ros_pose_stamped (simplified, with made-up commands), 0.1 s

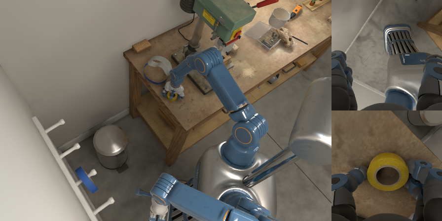R 352 -516 23, 0 0 -100, 99 -17 0, 55, tips 0 -39 116, 15 38 117, -15 39 118. L 357 169 389, 0 0 -100, 0 -100 0, 115, tips 0 72 116, 15 -71 117, -15 -71 117. Camera 422 357 1433, -3 -47 -88, -98 -15 11
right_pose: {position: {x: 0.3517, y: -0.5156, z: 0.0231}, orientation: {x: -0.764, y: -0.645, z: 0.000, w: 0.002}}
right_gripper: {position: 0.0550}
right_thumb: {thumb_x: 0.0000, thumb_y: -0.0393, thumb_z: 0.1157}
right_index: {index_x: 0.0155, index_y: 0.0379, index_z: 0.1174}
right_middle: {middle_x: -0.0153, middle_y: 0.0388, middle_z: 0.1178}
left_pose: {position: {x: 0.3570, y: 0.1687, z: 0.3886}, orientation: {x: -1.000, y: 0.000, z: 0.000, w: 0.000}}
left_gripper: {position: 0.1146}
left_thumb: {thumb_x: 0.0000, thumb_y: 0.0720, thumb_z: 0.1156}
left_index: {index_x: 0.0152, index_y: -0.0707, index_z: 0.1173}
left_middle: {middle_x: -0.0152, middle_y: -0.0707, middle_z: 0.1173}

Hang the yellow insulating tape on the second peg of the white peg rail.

right_gripper: {position: 0.0395}
right_thumb: {thumb_x: 0.0000, thumb_y: -0.0341, thumb_z: 0.1148}
right_index: {index_x: 0.0155, index_y: 0.0346, index_z: 0.1165}
right_middle: {middle_x: -0.0153, middle_y: 0.0337, middle_z: 0.1169}
